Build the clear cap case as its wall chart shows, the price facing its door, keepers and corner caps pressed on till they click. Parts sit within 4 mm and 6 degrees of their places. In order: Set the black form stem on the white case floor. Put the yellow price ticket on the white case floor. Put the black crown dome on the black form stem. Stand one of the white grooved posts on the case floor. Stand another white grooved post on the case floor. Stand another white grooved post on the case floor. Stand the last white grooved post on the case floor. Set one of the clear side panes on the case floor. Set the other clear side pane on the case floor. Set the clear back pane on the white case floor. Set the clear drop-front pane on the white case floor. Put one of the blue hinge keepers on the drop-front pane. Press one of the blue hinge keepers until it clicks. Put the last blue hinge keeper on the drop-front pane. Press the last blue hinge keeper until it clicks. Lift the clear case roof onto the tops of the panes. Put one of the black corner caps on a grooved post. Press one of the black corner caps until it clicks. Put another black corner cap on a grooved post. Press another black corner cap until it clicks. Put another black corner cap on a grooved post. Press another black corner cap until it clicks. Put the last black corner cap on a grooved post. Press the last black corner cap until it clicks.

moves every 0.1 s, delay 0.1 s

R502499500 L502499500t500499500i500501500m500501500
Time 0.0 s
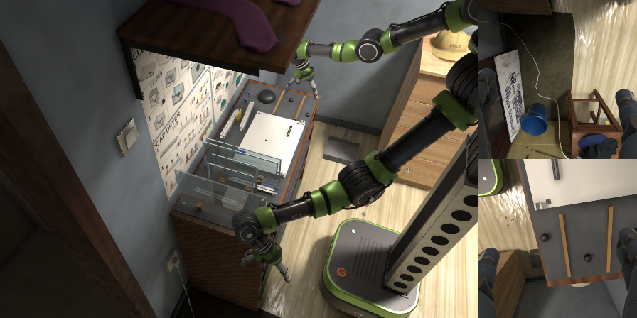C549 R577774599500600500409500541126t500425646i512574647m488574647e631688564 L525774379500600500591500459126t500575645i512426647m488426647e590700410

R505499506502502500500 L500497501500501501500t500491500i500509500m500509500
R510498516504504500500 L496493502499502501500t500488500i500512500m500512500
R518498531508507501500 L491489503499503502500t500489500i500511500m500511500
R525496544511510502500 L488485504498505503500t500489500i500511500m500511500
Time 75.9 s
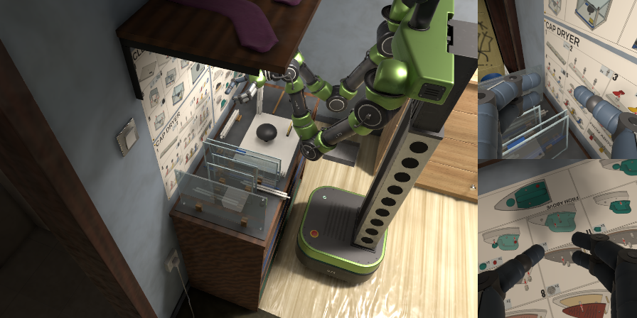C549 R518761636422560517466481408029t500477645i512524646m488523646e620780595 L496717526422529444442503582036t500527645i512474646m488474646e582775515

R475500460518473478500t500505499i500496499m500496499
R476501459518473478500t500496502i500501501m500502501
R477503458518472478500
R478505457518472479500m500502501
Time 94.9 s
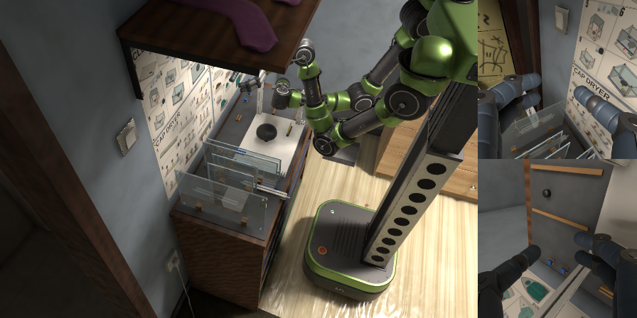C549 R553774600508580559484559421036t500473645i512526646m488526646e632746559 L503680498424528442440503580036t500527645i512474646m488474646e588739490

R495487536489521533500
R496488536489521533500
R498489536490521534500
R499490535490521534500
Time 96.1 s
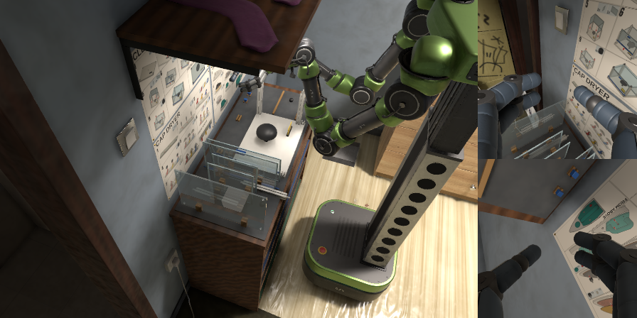C549 R549765635444571544418460460036t500473645i512526646m488526646e640748572 L503680498424528442440503580036t500527645i512474646m488474646e588739490

R501492532490521533500
R501492532489520533500
R501491531489520533500
R501491530489520532500
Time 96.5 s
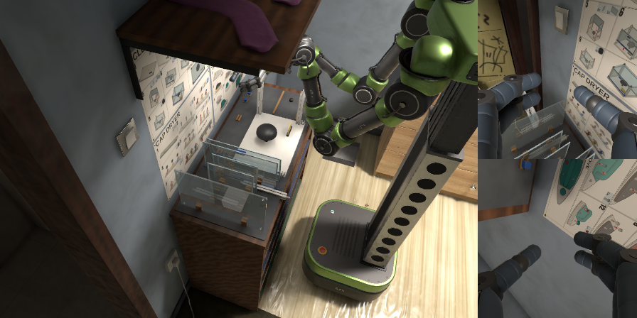C549 R548762647432552551433427486036t500473645i512526646m488526646e644749574 L503680498424528442440503580036t500527645i512474646m488474646e588739490

R502492525490518528500
R502494520491514523500
R502496512494509514500
hold
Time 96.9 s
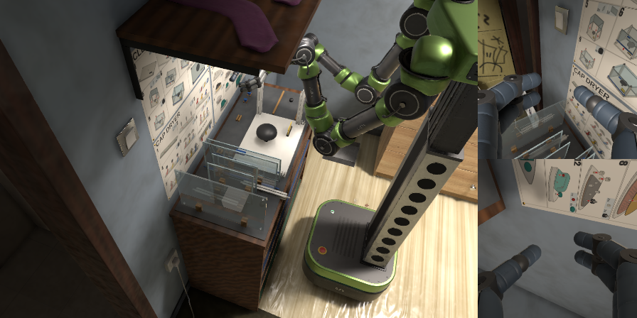C549 R548759657429535561464407510036t500473645i512526646m488526646e647750575 L503680499424528442440503580036t500527645i512474646m488474646e588739490

hold
hold
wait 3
R500499498
hold
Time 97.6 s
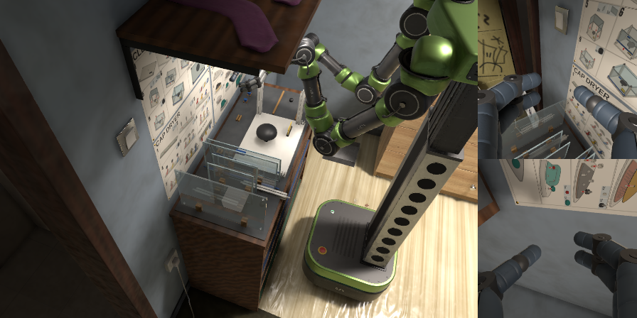C549 R548759658429533562467406512036t500473645i512526646m488526646e647750575 L503680499424528442440503580036t500527645i512474646m488474646e588739490

hold
hold
B499500500
B490500500
B475500500
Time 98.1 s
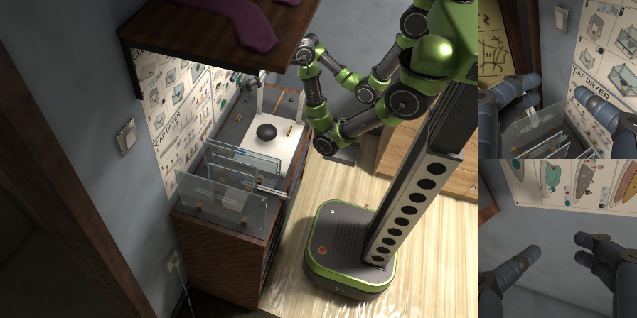C549 R548759658429533562467407512036t500473645i512526646m488526646e647750575 L503680498424528442440503580036t500527645i512474646m488474646e589739490

B462501501
R508494496501500501500 B458501501
B464500500
B480500500
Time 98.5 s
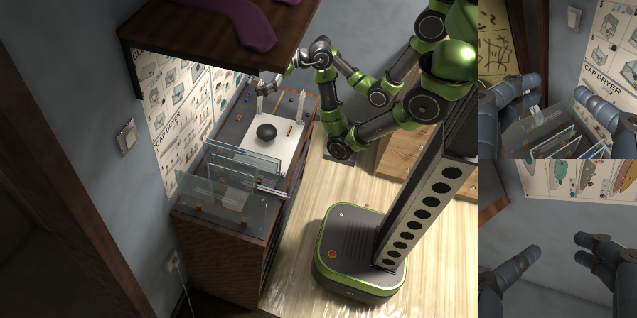C549 R563758651429533562467406512036t500473645i512526646m488526646e660750569 L519679492424528442440503580036t500527645i512474646m488474646e601739484

hold
hold
hold
hold
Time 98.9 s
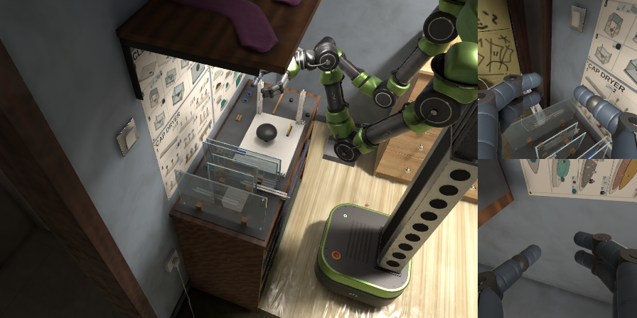C549 R564760651429533562467407512036t500473645i512526646m488526646e664750568 L519681492424529442440504580036t500527645i512474646m488474646e606739482

hold
hold
hold
hold
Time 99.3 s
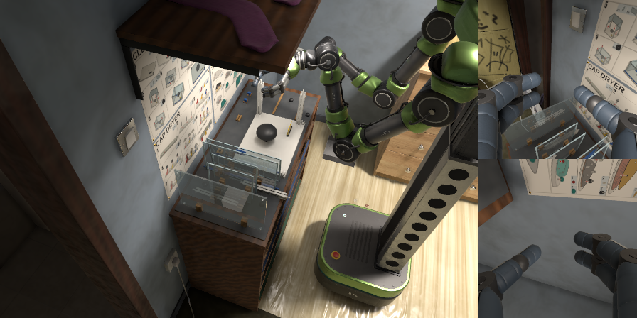C549 R566758650429533563467406512036t500473645i512526646m488526646e665750568 L521679491424528442440503580036t500527645i512474646m488474646e606739483

hold
hold
hold
hold
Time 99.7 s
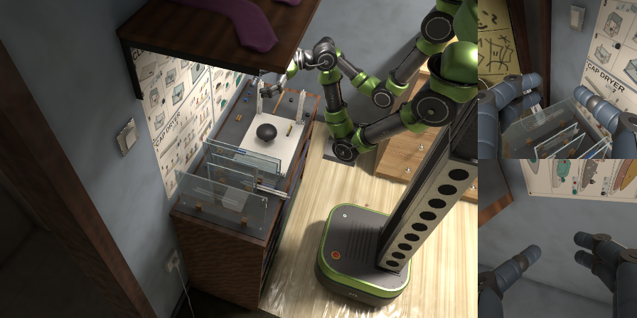C549 R564759651429533562467406512036t500473645i512526646m488526646e665750568 L520680492424528442440503580036t500527645i512474646m488474646e606739483

L505509497492503498500t500499500i500501500m500501500
L505521497484505496500t500497499
L506535497475509493500t500499500i500499500m500499500
L507543496469511491500t500496499i500502500m500502500
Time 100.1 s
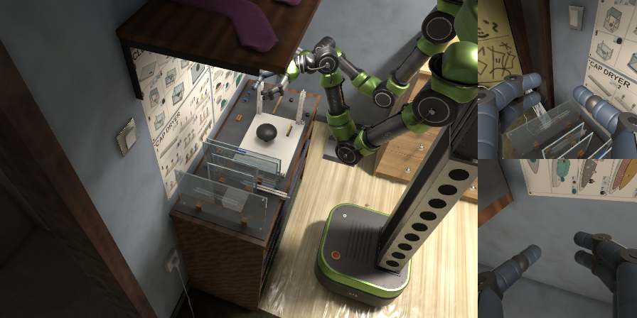C549 R565759650429533562467406512036t500473645i512526646m488526646e665750568 L521684491422524442443514581034t500526645i512475646m488475646e608741481

R500499499 L509547495465513490500t500501500i500501500m500501500
L511548494464514490500i500501500
L512548494464515490500t500502501
L512548494465516490500
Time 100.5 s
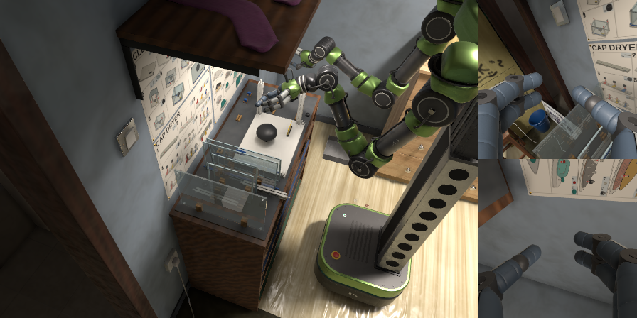C549 R565759650429533562467406512036t500473645i512526646m488526646e665750568 L524699490416511447459552575033t500526645i512475646m488475646e620748471

L512548493465516490500
L512547492465516490500
L513547491465516489500
L514546490465517489500
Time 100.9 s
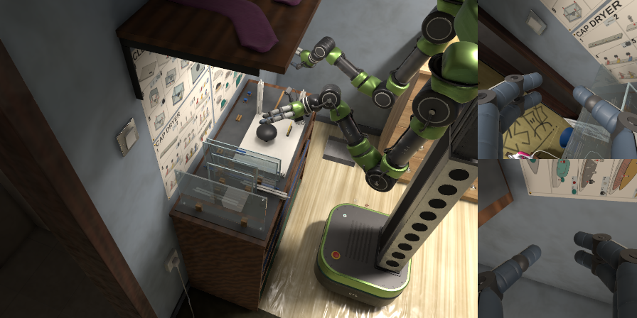C549 R565759650429533562467406512036t500473645i512526646m488526646e665750568 L527715488408502461479582553034t500526646i512475646m488475646e634752459

L515545490466517489500
L516544490466518489500
L517543490467519489500
L518543489467519489500
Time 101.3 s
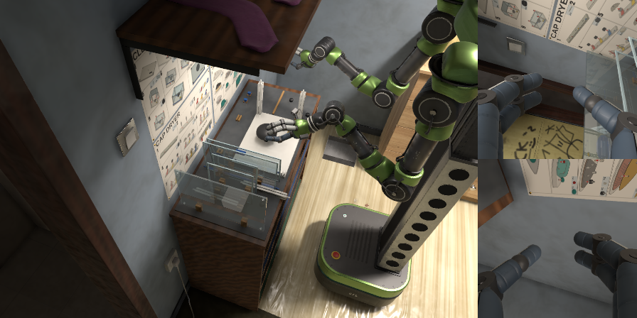C549 R565759650429533562467406512036t500473645i512526646m488526646e664750568 L533733485402503482501599513034t500526646i512475646m488475646e649752447

L519542488467520488500
L519541487467520488500
L520539486468521488500
L521538486469521488500
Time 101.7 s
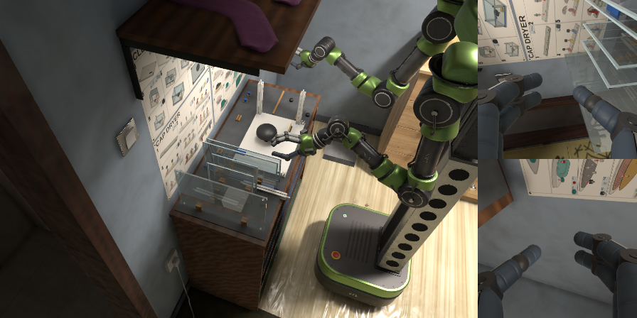C549 R565759650429533562467406512036t500473645i512526646m488526646e664750568 L539747482401514503513595473034t500526646i512475646m488475646e660751440

L522537487469522487500
L521536487469522487500
L521536488470523486500
L520536489470523486500
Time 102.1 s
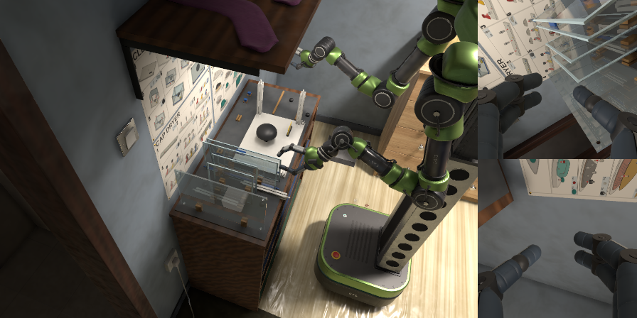C549 R565759650429533562467406512036t500473645i512526646m488526646e664750568 L546760478408533519515577438034t500526646i512475646m488475646e668748437

L519536491471523486500
L517536493471523486500
L515537495471524485500
L514538496471524485500
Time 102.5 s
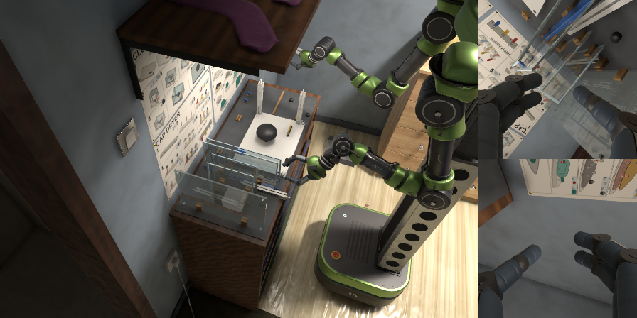C549 R565759650429533562467406512036t500473645i512526646m488526646e664750568 L551771476420553527507553416034t500526646i512475646m488475646e671748437

L512540498472524485500
L511541500472524485500
L509542501472524485500
L508541501473524485500
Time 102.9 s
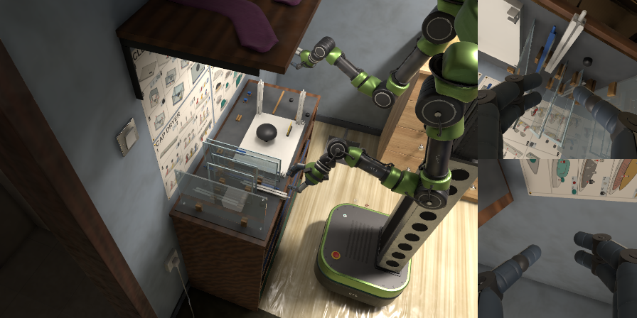C549 R565759650429533562467406512036t500473645i512526646m488526646e664750568 L555785476439575526487524404034t500526646i512475646m488475646e668748438

L507535501476521487500
L506528500481517489500
L504517500488510493500
hold
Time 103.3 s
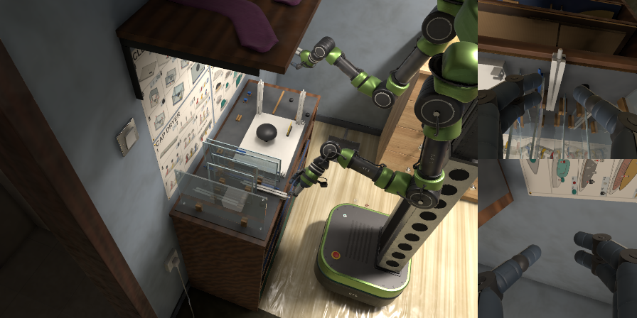C549 R565759650429533562467406512036t500473645i512526646m488526646e664750568 L558797476457589517466501406034t500526646i512475646m488475646e663750440

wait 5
L500500500
hold
hold
hold
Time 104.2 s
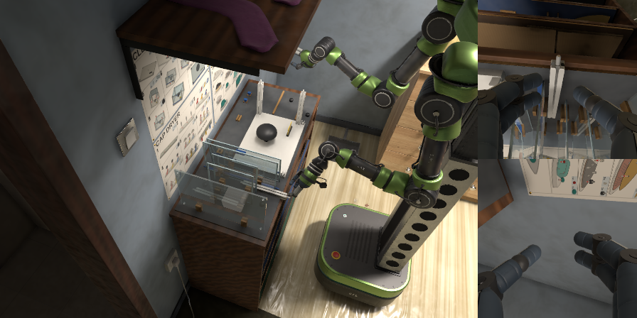C549 R565759650429533562467406512036t500473645i512526646m488526646e664750568 L558799476459590515465499406034t500526646i512475646m488475646e662750440

L497507501
L493515502501501500500
L489523504
L488526504
L489524504
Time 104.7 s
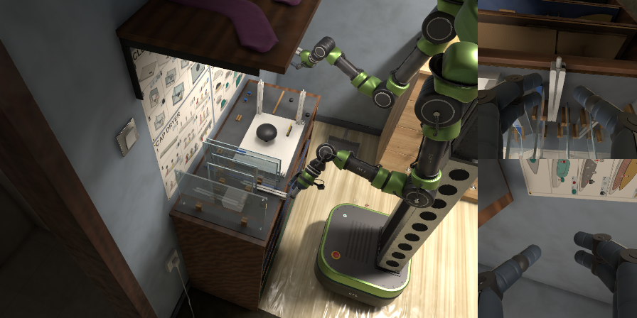C549 R565759650429533562467406512036t500473645i512526646m488526646e664750568 L556803477459590516464500407034t500526646i512475646m488475646e660751442

L490520503
L493518503
L494515502
L496510502
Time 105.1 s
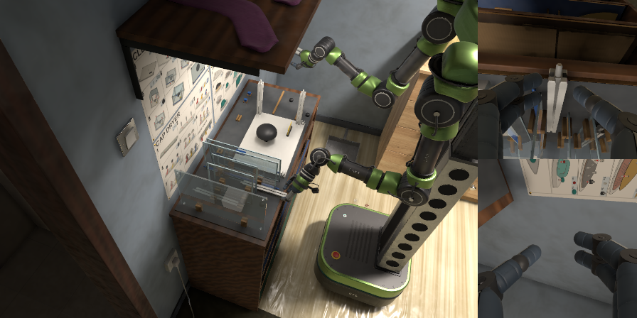C549 R565759650429533562467406512036t500473645i512526646m488526646e664750568 L552811478459590516464500407034t500526646i512475646m488475646e656751444

hold
L500502500
hold
Lt500495500i500503501m500503501
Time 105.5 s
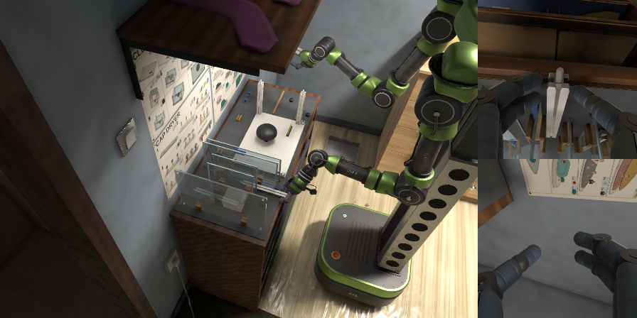C549 R565759650429533562467406512036t500473645i512526646m488526646e664750568 L551813479459590516464500407034t500526646i512475646m488475646e655752445

Li500504501m500504501
Lt500494500i500504500m500504500
Lt500494500i500506500m500506500
Lt500494500i500506500m500506500
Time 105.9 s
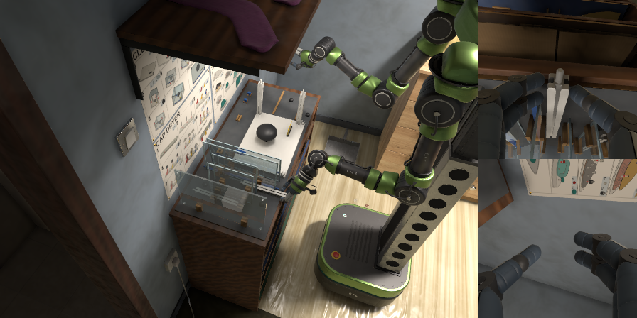C549 R565759650429533562467406512036t500473645i512526646m488526646e664750568 L551813479459590516464500407026t500522646i512478647m488478647e655752445

Lt500494500
Lt500499500i500501500m500501500
Lt500490496i500508497m500508497
Lt500481491i500515494m500515494
Lt500474486i500520491m500520491
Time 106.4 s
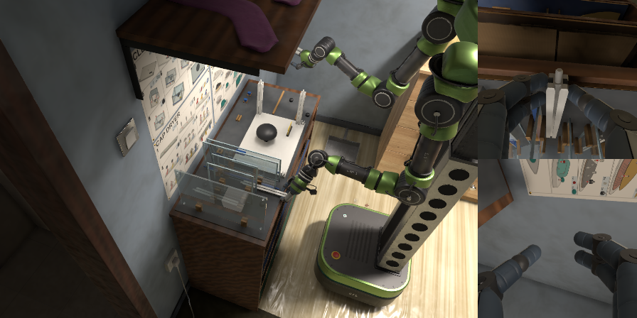C549 R565759650429533562467406512036t500473645i512526646m488526646e664750568 L551813479459590516464500407018t500517646i512482647m488482647e655752445

Lt500476487
Li500521491m500521491
Lt500477489
hold
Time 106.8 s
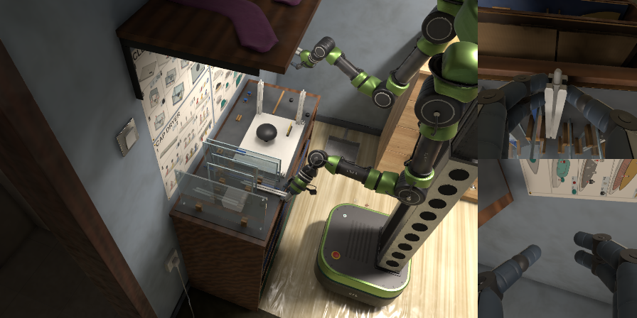C549 R565759650429533562467406512036t500473645i512526646m488526646e664750568 L551813479459590516464500407015t500515644i512482647m488482647e655752445

hold
L501491499
L501482499500500501500
L501468498501500505500
L502457496503501510500
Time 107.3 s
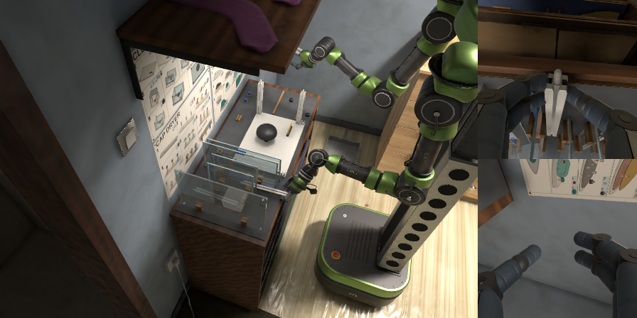C549 R565759650429533562467406512036t500473645i512526646m488526646e664750568 L551810479459590516464500407015t500515644i512483646m488482647e656752444

L503444492506502519500
L505434489510502527500
L505427490515500530500
L504424493520498529500
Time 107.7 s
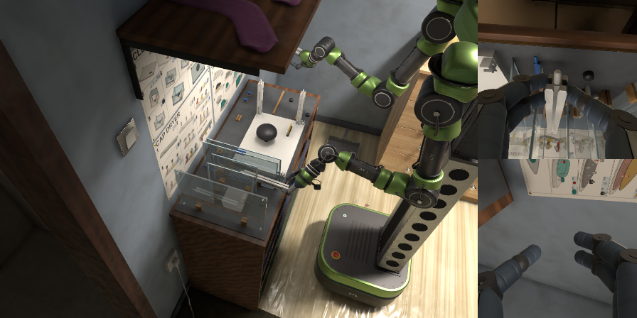C549 R565759650429533562467406512036t500473645i512526646m488526646e664750568 L551794477444580521462498407015t500515644i512483646m488482647e665749439

L498429497526493523500
L492439500531489517500
L484452503534485510500
L479464505535484504500
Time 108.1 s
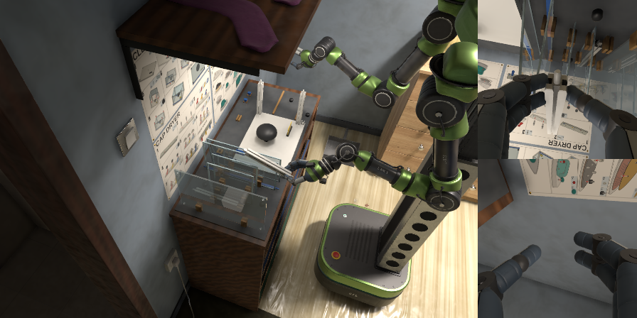C549 R565759650429533562467406512036t500473645i512526646m488526646e664750568 L550768476421551536469517407015t500515644i512483646m488482647e676745435

L475473507536483499500
L473477508536483497500
L472478509536483496500
L473477509536483496500
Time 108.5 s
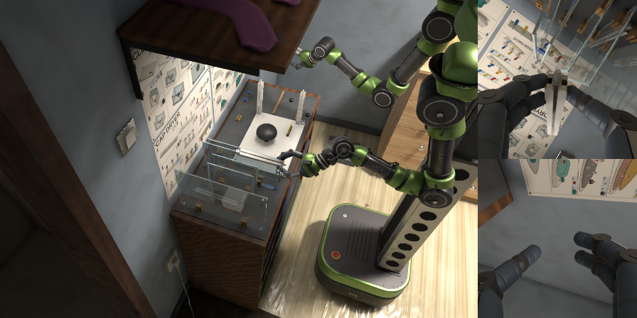C549 R565759650429533562467406512036t500473645i512526646m488526646e664750568 L542759478415536537485550415015t500515644i512482646m488482647e671748440

L474475509536483497500t500478490m500522491
L476472508535482498500
L479469506535481499500
L482467504535481500500
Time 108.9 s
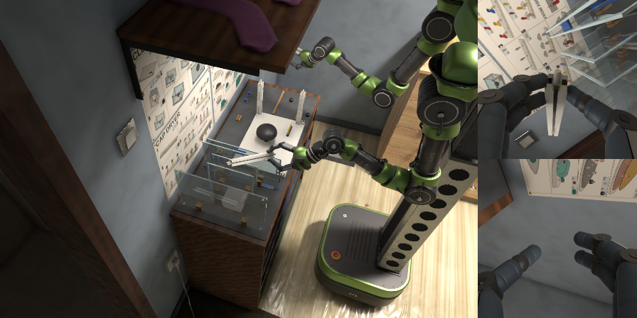C549 R565759650429533562467406512036t500473645i512526646m488526646e664750568 L532750481408523530503584446015t500515644i512483646m488483647e658751446

L483467502535482500500
L483467500535483500500
L482468500536484499500
L481469501536485498500
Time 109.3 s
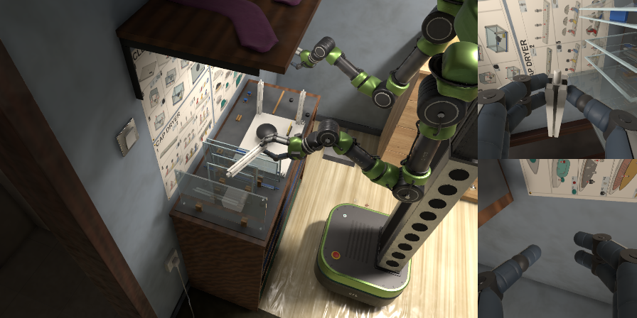C549 R565759650429533562467406512036t500473645i512526646m488526646e664750568 L525738482402513517511598486015t500515645i512483647m488483647e649752449

L481470503537486496500
L480469503537487495500
L480469503537487495500
L480469502537487495500
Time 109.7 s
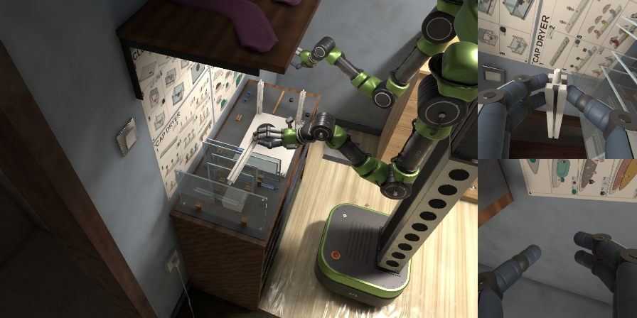C549 R565759650429533562467406512036t500473645i512526646m488526646e664750568 L519730482401512507513596525015t500516645i512483647m488483647e641753452

L481470500537486495500
L483472498536485495500
L484476494536483495500
L484481491535483495500
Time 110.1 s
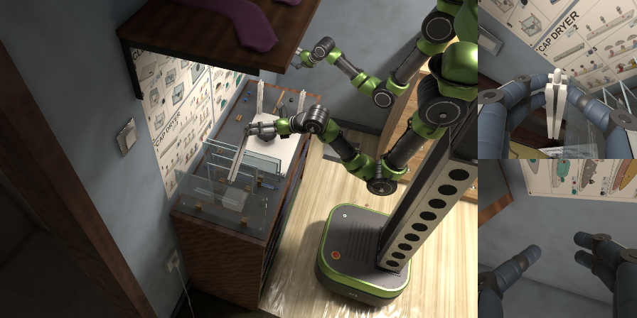C549 R565759650429533562467406512036t500473645i512526646m488526646e665750568 L512719482402518495510572569015t500516645i512483647m488483647e628751455

L482487487535482495500
L480491484535483494500
L478495480535483493500
L476499478535485492500
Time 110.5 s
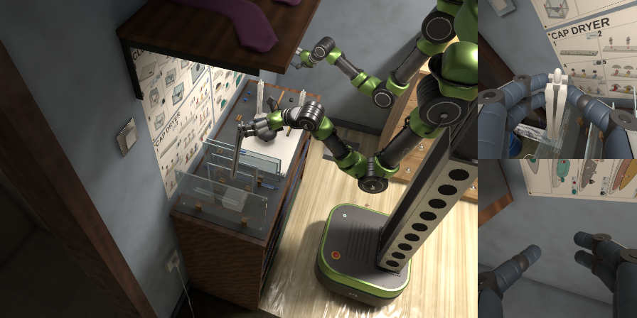C549 R565759650429533562467406512036t500473645i512526646m488526646e665750568 L505715478405529484496537593015t500516645i512483647m488483647e620750456

L478500479530488493500
L482501482524491494500
L489500488515494496500
hold
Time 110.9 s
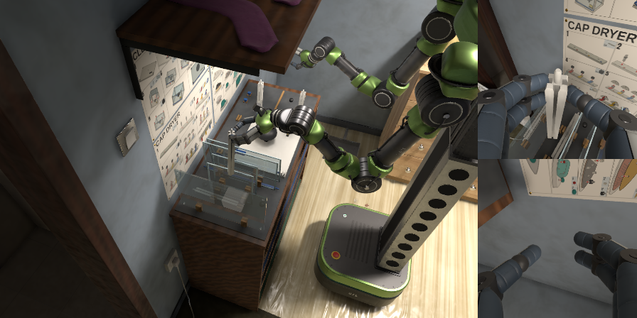C549 R565759650429533562467406512036t500473645i512526646m488526646e665750568 L498715471411542484484505599015t500516645i512483646m488483647e614748455

hold
hold
hold
hold
L500512498
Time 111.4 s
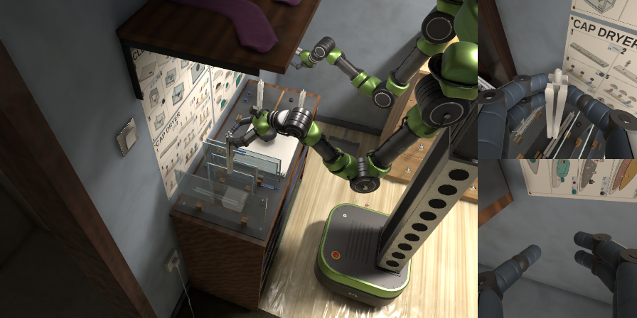C549 R565759650429533562467406512036t500473645i512526646m488526646e665750568 L497715470412544484483501598015t500516645i512483646m488483647e614748454

L499525497
L499540495
L499547494
L499553493
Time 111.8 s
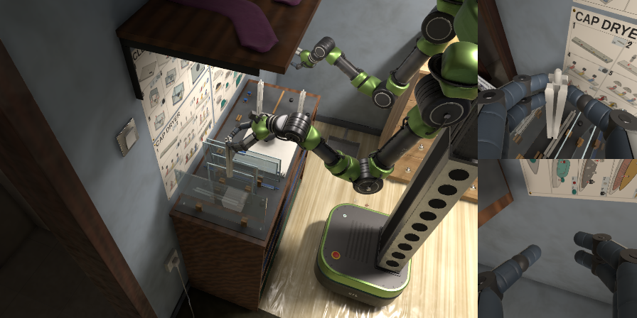C549 R565759650429533562467406512036t500473645i512526646m488526646e665750568 L496722470412544484483502598015t500516645i512483646m488483647e618749454

L498555492
L498555492499500500500
L498554493t500479491m500522490
L499547494
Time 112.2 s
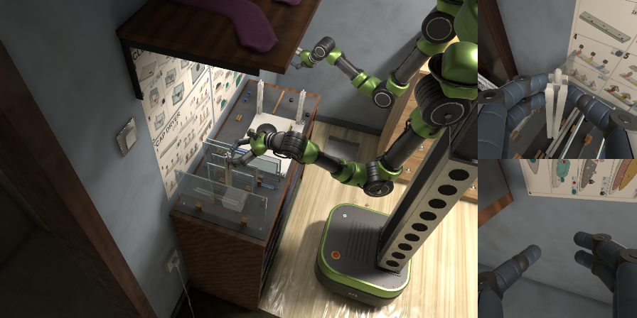C549 R565759650429533562467406512036t500473645i512526646m488526646e665750568 L495741467412544484483502598015t500516645i512483646m488483647e627751452

L499538495
L500523497
hold
hold
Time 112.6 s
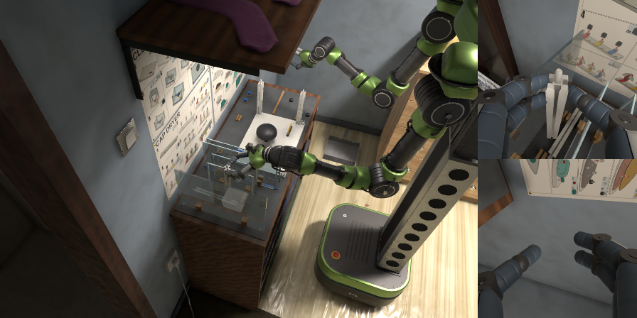C549 R565759650429533562467406512036t500473645i512526646m488526646e665750568 L495755466412544483483503598016t500516645i512483646m488483646e631752452

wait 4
L501498499
hold
hold
hold
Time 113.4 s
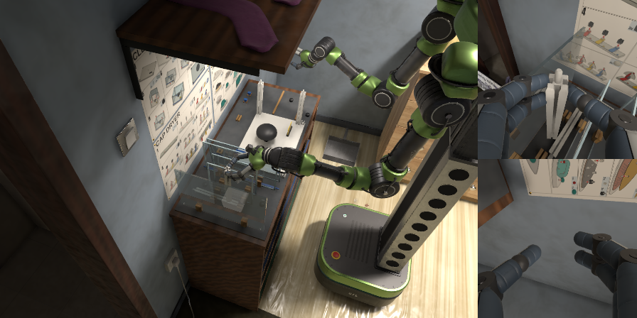C549 R565759650429533562467406512036t500473645i512526646m488526646e665750568 L495755465412544483483503598016t500516645i512483646m488483646e631752452

L501506500500501501500
L501514500500502501500
L502520499
L501520499501502501500
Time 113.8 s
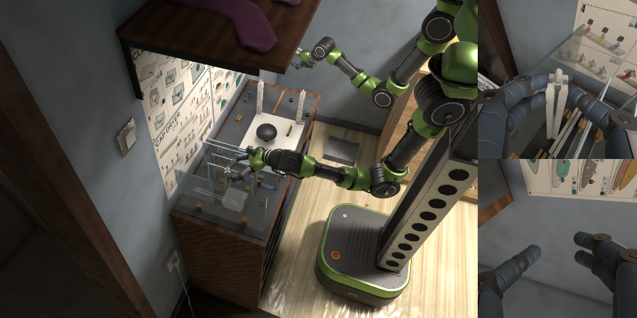C549 R565759650429533562467406512036t500473645i512526646m488526646e665750568 L495758466411543484484503599016t500516645i512483646m488483646e631752452

L501518499
L501515500
L502510502500500500500
L503505504
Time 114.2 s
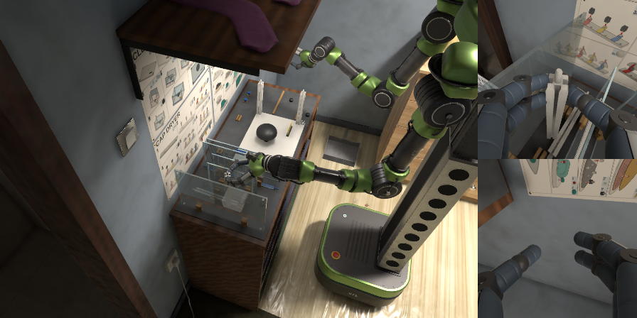C549 R565759650429533562467406512036t500473645i512526646m488526646e665750568 L495764465411543486485502599016t500516645i512483646m488483646e633752452

L504501505
L503497504
L502491502
L501484501
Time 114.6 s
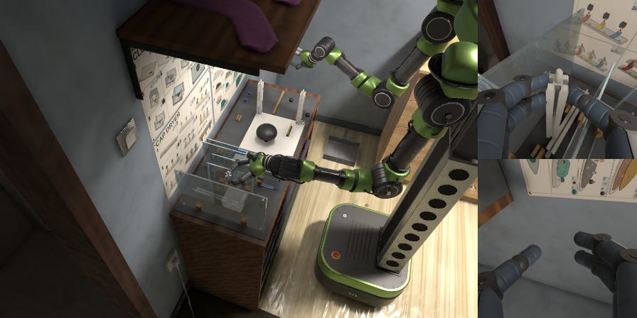C549 R565759650429533562467406512036t500473645i512526646m488526646e665750568 L495765467411543486485502599016t500516645i512483646m488483646e633752452

L501480500
L501479500
L501485499
hold
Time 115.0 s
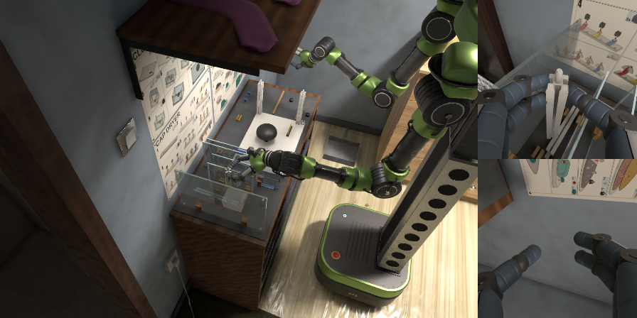C549 R565759650429533562467406512036t500473645i512526646m488526646e665750568 L495759467411543486485502599016t500516645i512483646m488483646e633752452

hold
hold
hold
L500506497
L499512496500501500500
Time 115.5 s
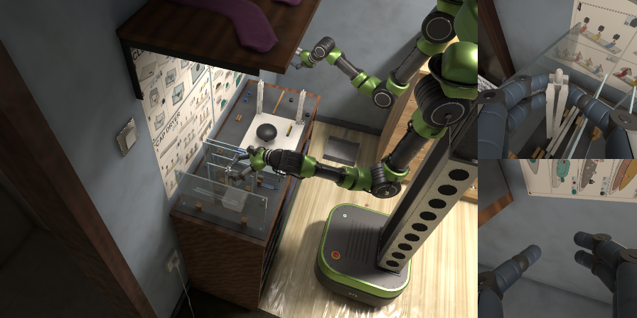C549 R565759650429533562467406512036t500473645i512526646m488526646e665750568 L495758467411543486485502599016t500516645i512483646m488483646e632752452

L499516495
L500515496501501500500
L501513498
L501511499
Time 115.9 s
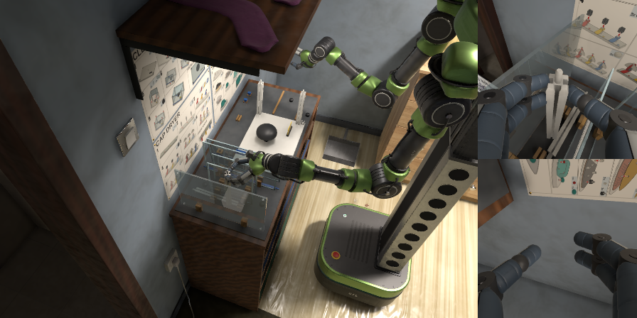C549 R565759650429533562467406512036t500473645i512526646m488526646e665750568 L495764466411543487486501599016t500516645i512483646m488483646e633752452

L501507500
hold
L502501501
L503500503
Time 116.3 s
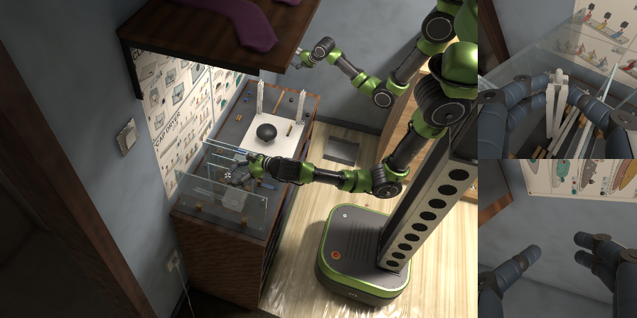C549 R565759650429533562467406512036t500473645i512526646m488526646e665750568 L495765466411543487486501599016t500516645i512483646m488483646e633752452

L503499504
L503499505
hold
L502499502
